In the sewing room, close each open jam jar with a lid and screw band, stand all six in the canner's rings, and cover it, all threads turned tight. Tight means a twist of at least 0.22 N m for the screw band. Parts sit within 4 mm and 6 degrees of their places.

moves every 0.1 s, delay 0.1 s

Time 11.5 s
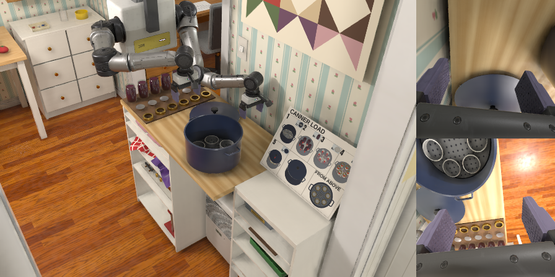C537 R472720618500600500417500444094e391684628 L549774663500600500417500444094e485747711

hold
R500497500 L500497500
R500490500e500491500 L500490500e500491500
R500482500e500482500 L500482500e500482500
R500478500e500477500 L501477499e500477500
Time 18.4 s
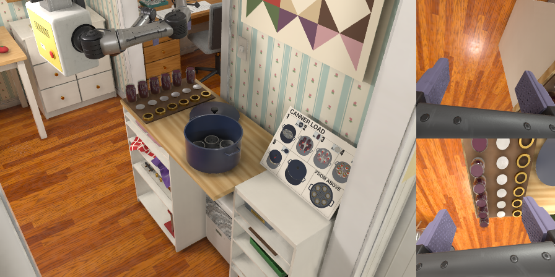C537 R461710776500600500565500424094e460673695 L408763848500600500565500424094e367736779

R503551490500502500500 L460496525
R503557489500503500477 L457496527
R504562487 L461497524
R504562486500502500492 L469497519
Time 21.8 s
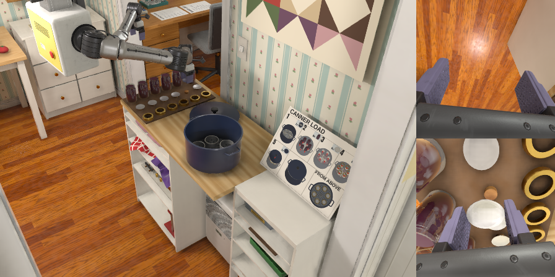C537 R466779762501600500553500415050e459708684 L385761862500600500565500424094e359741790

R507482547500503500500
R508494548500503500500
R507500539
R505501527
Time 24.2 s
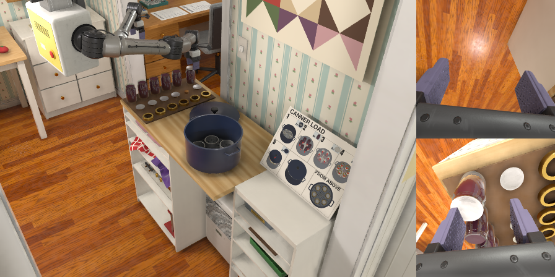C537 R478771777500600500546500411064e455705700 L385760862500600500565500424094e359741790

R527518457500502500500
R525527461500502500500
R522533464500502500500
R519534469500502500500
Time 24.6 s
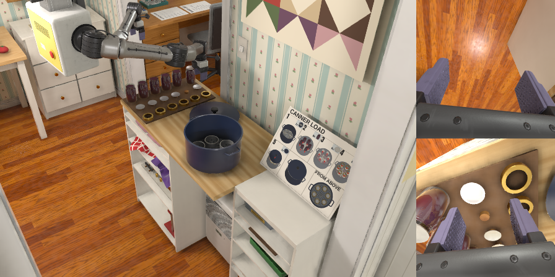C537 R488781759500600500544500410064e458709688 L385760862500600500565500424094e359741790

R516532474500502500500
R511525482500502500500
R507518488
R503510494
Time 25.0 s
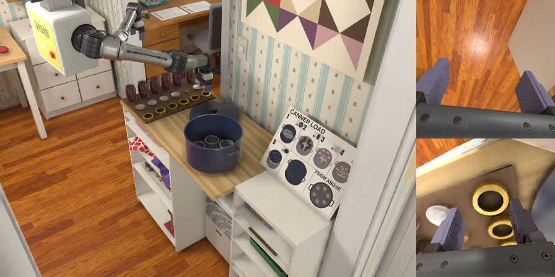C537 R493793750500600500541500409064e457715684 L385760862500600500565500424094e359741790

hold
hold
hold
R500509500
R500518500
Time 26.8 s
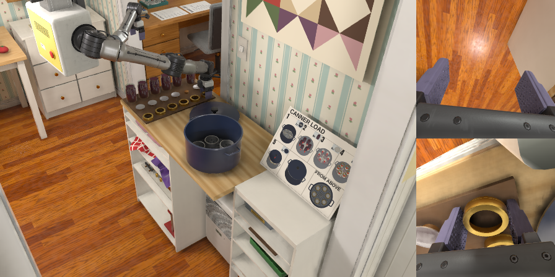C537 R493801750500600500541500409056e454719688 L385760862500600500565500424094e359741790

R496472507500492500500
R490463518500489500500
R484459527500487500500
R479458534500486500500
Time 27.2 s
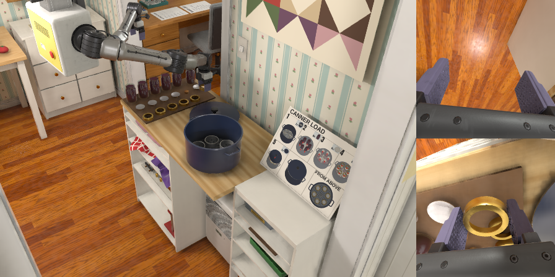C537 R491789755500600500552500415056e457714686 L385761862500600500565500424094e359741790

R478461535500486500500
R476468538500486500500
R474476541500486501500
R474486542500487501500
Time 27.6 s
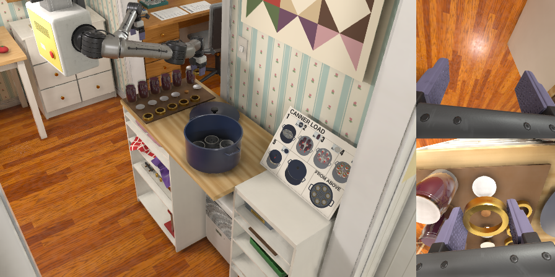C537 R481773771500600501569500428056e457706694 L385760862500600500565500424094e359741790

R477494539499488500500
R481498531500491499500
R487499521500494499500
R494499510500497500500
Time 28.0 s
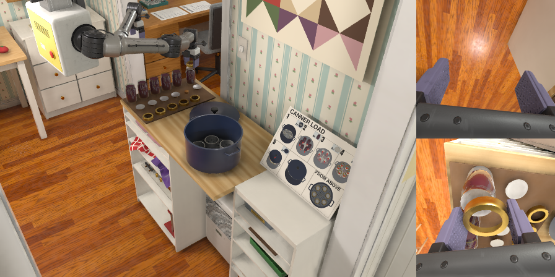C537 R472771786500600500580500439056e451705709 L385760862500600500565500424094e359741790

hold
hold
hold
R500507500
R500514501
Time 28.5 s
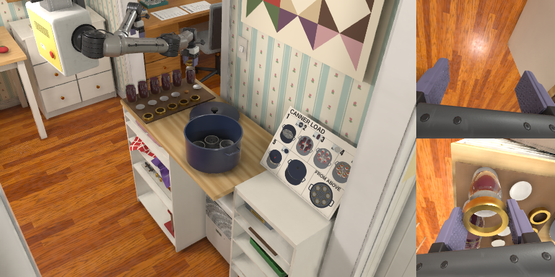C537 R471770788500600500581500441056e449705712 L385760862500600500565500424094e359741790

R499517501
R500514500
R501512499
R500510500
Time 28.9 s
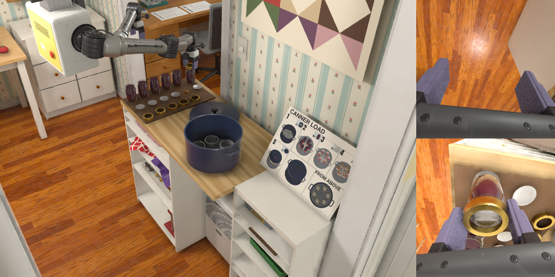C537 R471776788500600500581500441056e447708713 L385760862500600500565500424094e359741790

hold
hold
hold
R500505500501523500500
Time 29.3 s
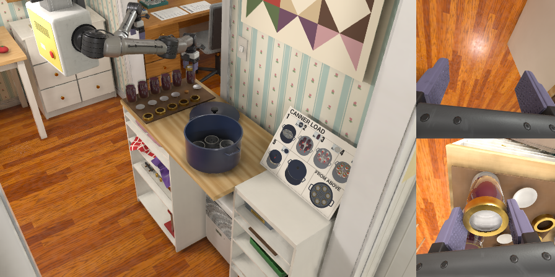C537 R471778788500600500581500441056e446709714 L385760862500600500565500424094e359741790

R499505499501547500500
R499506499500557500500
R499506499500558500500
R499506499500559500500
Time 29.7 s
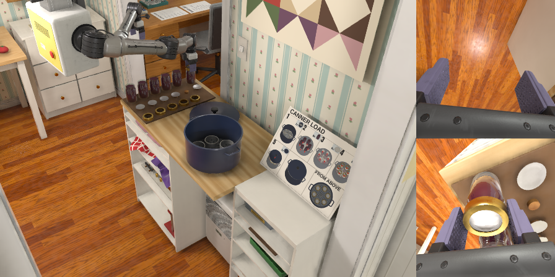C537 R471778788500600500518500402056e446709713 L385760862500600500565500424094e359741790

R499506499501559500500
R499506499500558500500
R499506499500558500500
R499506499500559500500
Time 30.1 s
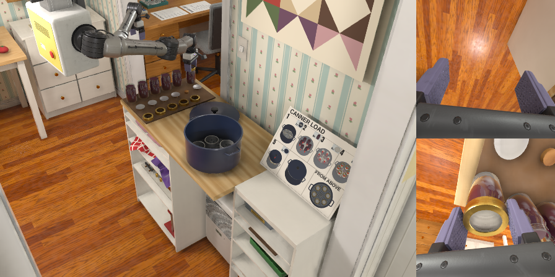C537 R471778788500600500446500416056e446710713 L385760862500600500565500424094e359741790

R499506499501559500500
R498506499500558500500
R499506499500558500500
R499506499500559500500
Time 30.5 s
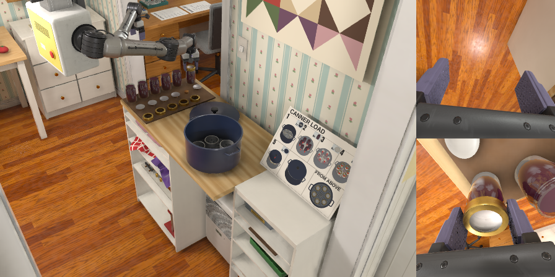C537 R471778787500600500401500486056e446711712 L385760862500600500565500424094e359741790

R499506499500559500500
R499506500500559500500
R499506500500559500500
R499506500500558500500
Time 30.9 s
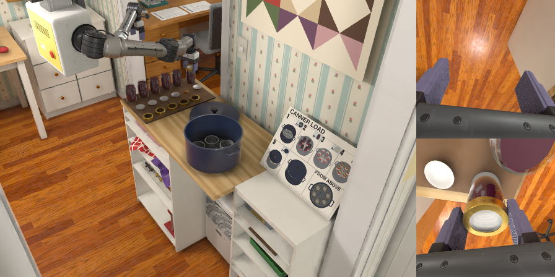C537 R471778788500600500425500566056e446712712 L385760862500600500565500424094e359741790

R499506500500558500500
R499506500500559500500
R499506499500559500500
R499506499500558500500
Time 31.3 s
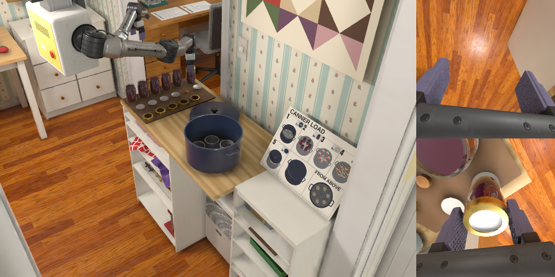C537 R471779788500600500502500600056e445713713 L385760862500600500565500424094e359741790

R499506500500558500500
R500506500500559500500
R500506499500559500500
R500506499500558500500
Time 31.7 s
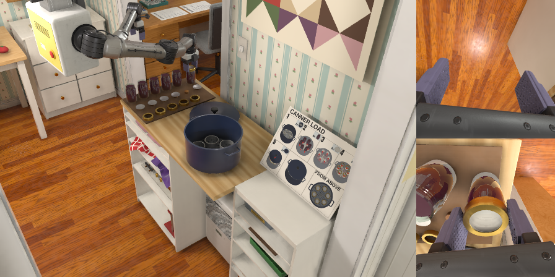C537 R471779788500600500577500564056e445714713 L385760862500600500565500424094e359741790

R500506499500555500510
R500506499500535500508
R499505499500513500500
hold
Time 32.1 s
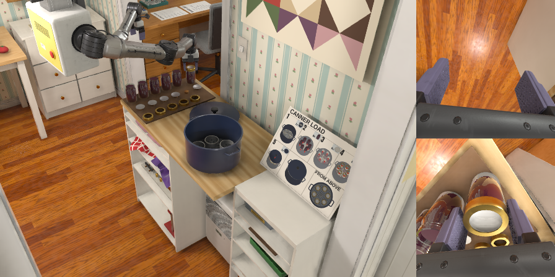C537 R471779788500600500600500508057e444715713 L385760862500600500565500424094e359741790

hold
hold
R501498500501499500500
R501489500500493500500
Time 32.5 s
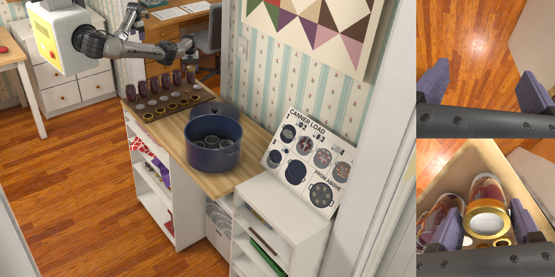C537 R471780788500600500600500507064e444716713 L385760862500600500565500424094e359741790

R501481500500483500504
R501484501500466500500
R500495499500452500500
R499501499500446500500
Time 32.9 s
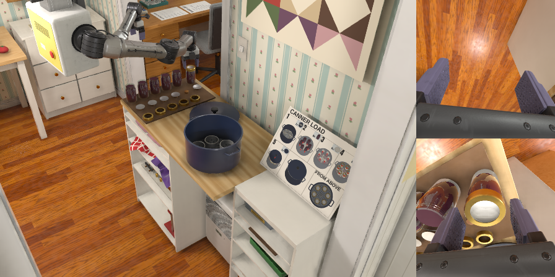C537 R471774788500600500586500551068e446713711 L385760862500600500565500424094e359741790

R500500500500444500500
R500499501500444500500
R500500500500444500500
R500501500500444500500
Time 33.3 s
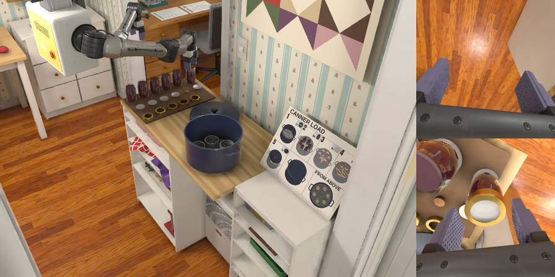C537 R471774788500600500530500595068e447712712 L385760862500600500565500424094e359741790

R500501500500444500500
R500500500500444500500
R500500500500444500500
R500499500500444500500
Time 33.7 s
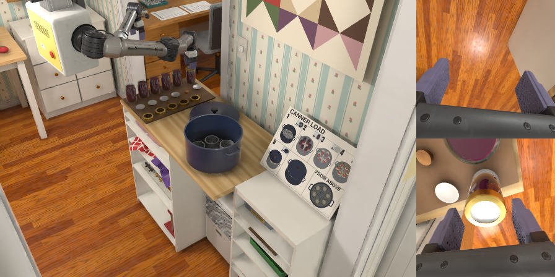C537 R471775788500600500450500586068e447710712 L385760862500600500565500424094e359741790

R500500500500444500500
R500500500500444500500
R500500500501448500500
R500500500501467500500
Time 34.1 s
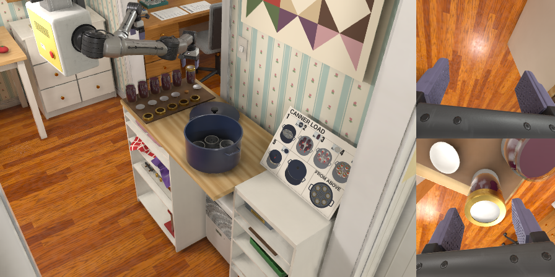C537 R471774788500600500402500522068e447709712 L385760862500600500565500424094e359741790

R500500499500488500500
R500500500
hold
R500502500
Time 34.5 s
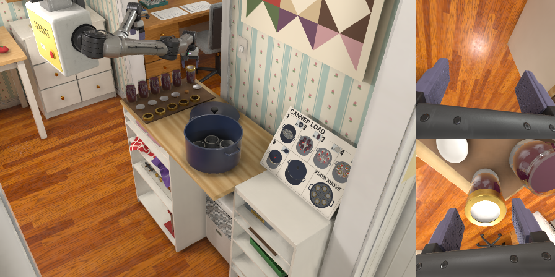C537 R471774788500600500400500502068e448709712 L385760862500600500565500424094e359741790

R500508500
R500514500499500500460
R500512500499500500460
R500505501500500500460
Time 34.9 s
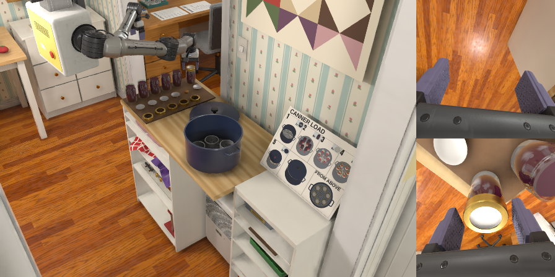C537 R471778788500600499400500502068e446710713 L385760862500600500565500424094e359741790

hold
R500499500500500500460
R500499500500500500490
R500500500500504500490
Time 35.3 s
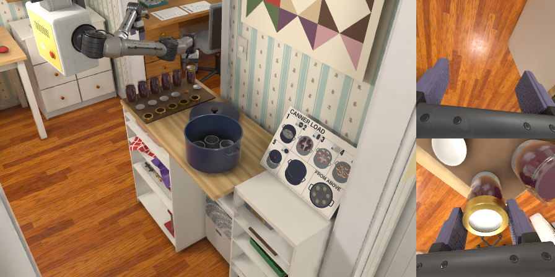C537 R471779788500600500400500502056e446711713 L385760862500600500565500424094e359741790

R500502500500524500490
R500505499500545500500
R499509498500555499500
R499512498499557499500
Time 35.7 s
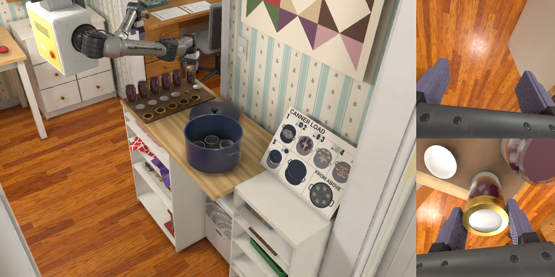C537 R471779788500600500416500554056e445712713 L385760862500600500565500424094e359741790

R499514497499558500500
R498514496499558500500
R498514495499558499500
R497516495499558499500
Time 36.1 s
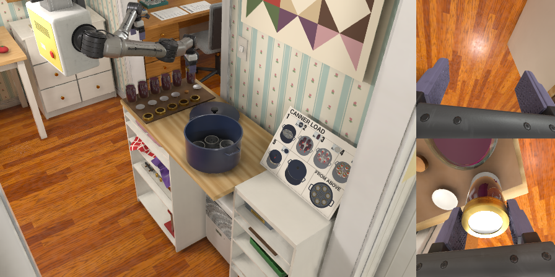C537 R471780788500600500475500597056e445713713 L385760862500600500565500424094e359741790

R497516495499558500500
R497516495499557500500
R497516495499557500500
R497516496499558500500
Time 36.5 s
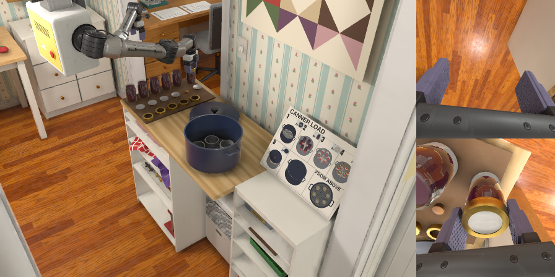C537 R471780788500600500555500583056e445714713 L385760862500600500565500424094e359741790

R497516496499558500500
R497516495499555500500
R497516494499535500500
R496516495499514500500
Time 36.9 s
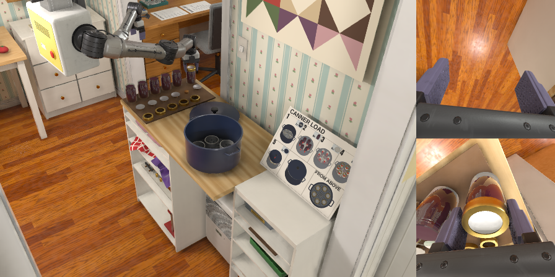C537 R472780788500600500598500519056e444715713 L386760863500600500565500424094e359741790

R496516495
hold
R497512494
R500496489
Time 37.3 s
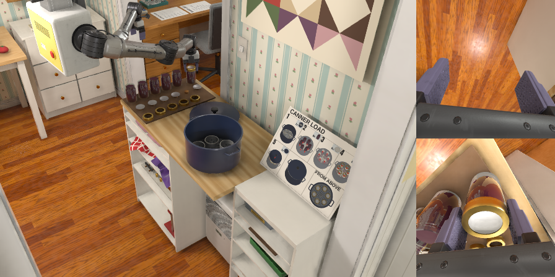C537 R471780788500600500599500515056e444715713 L386760863500600500565500424094e359741790

R504478480500501500500
R509469465
R513473451
R512481441
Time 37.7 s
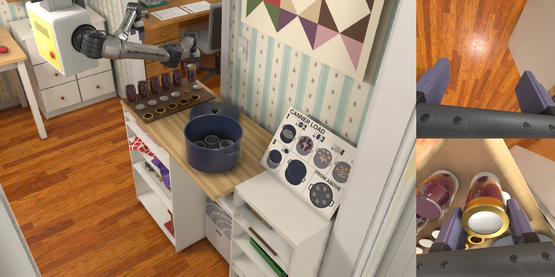C537 R473772777501600500599499514056e452713702 L385760862500600500565500424094e359741790

R510483438
R510483439
R511483440
R511483440
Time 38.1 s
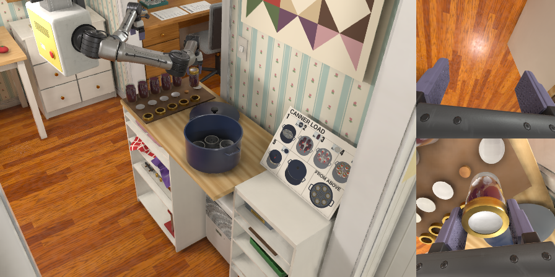C537 R477766751501600500599499514056e461710674 L385760862500600500565500424094e359741790

R511483439
R511483439
R511483439500499500500
R511483440
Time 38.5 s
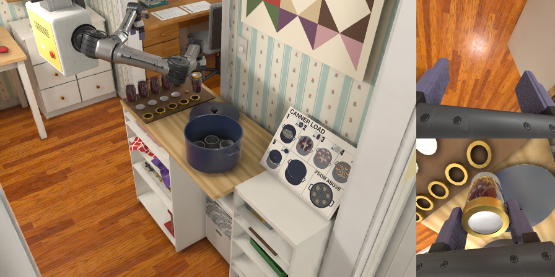C537 R481759725500600500599500514056e462705649 L385760862500600500565500424094e359741790

R511483439
R511483440
R511484440
R511484440
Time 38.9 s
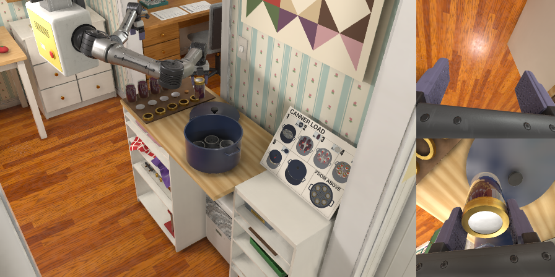C537 R486751696500600500599499515056e454696621 L385760862500600500565500424094e359741790

R511483440
R511484440
R510485440
R510487440
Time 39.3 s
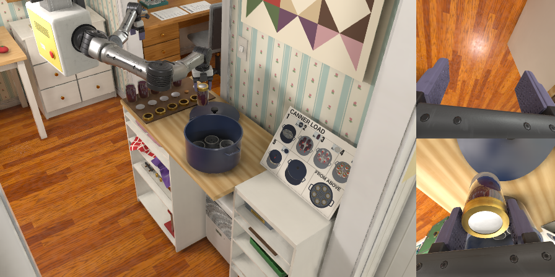C537 R490746673500600500599500515056e447689607 L385760862500600500565500424094e359741790

R511489440
R511492439
R511494438499500500500
R511496438
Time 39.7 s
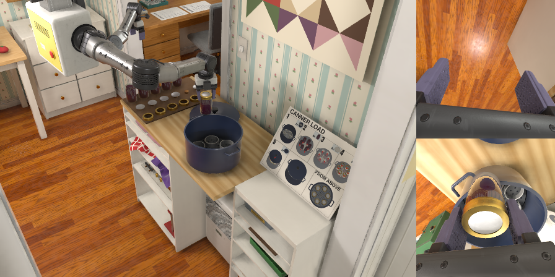C537 R494742647500600500599500515056e435681594 L385760862500600500565500424094e359741790

R511497439e481491484
R511497438
R511497439
R510498442
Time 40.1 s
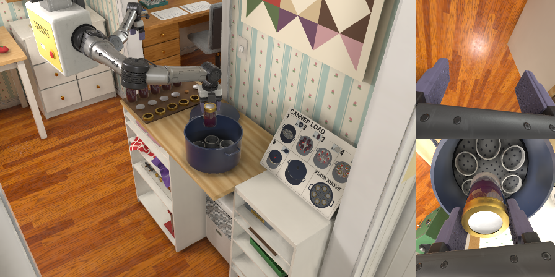C537 R498741620500600500599500515056e427676587 L385760862500600500565500424094e359741790

R509498448500499500500
R507497459
R505498472
R503499486
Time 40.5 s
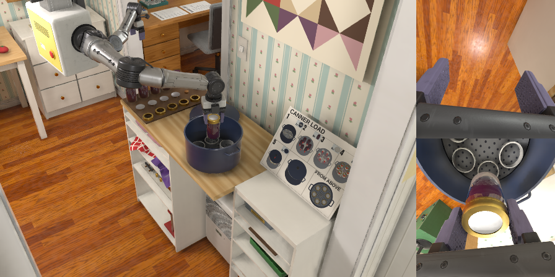C537 R501741600500600500599500516056e423673585 L385760862500600500565500424094e359741790

hold
hold
hold
hold
R502510499
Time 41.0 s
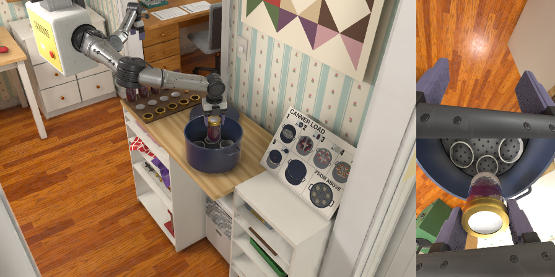C537 R501741598500600500599500516056e423673585 L385760862500600500565500424094e359741790

R504524499
R504535500
R503541500
R501542499
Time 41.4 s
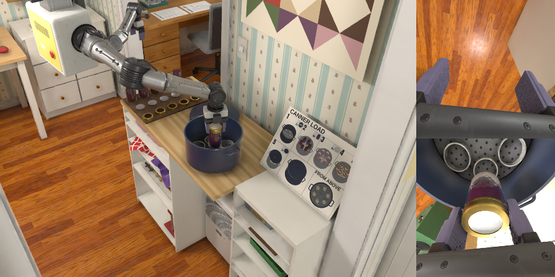C537 R503753598500600500599500516056e427676587 L385760862500600500565500424094e359741790

R500539499
R500532500
R500526500
R500518500
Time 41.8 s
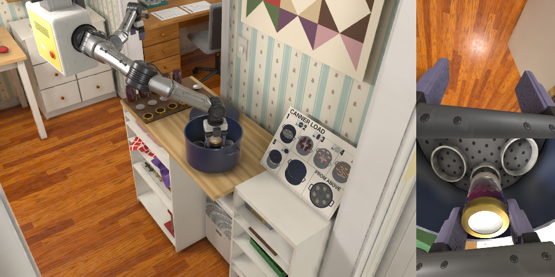C537 R503769598500600500599500516056e432681591 L385760862500600500565500424094e359741790

R500513499
R501509500
R500509500
R500508500
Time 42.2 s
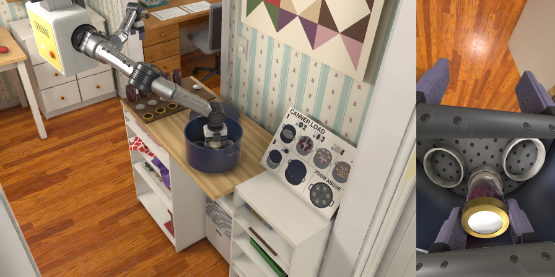C537 R503775598500600500599500516056e434683593 L385760862500600500565500424094e359741790

R500506499
R501505500
R501504500
hold
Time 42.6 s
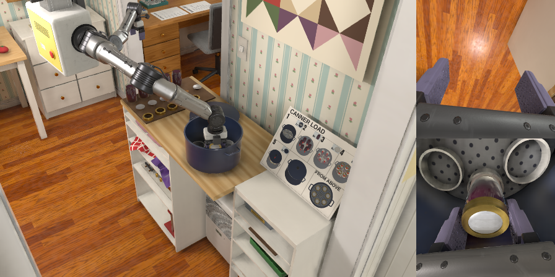C537 R503779598500600500599500516056e436685594 L385760862500600500565500424094e359741790

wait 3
R500500500500500500510
R500500500500500500506
hold
hold
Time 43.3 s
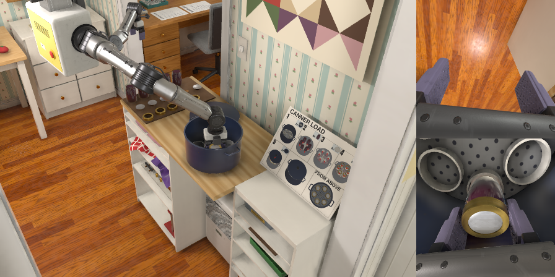C537 R503779598500600500599500516057e436685595 L385760862500600500565500424094e359741790

hold
hold
R500491500
R500474501
R499463511500495500500
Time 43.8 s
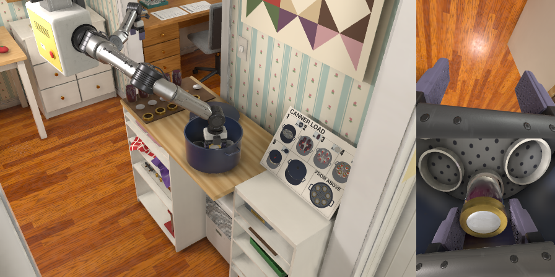C537 R503778598500600500599500516062e436685594 L385760862500600500565500424094e359741790

R496462529500486500500
R493472547500478501500
R492486557500473501500
R492496561500471500500
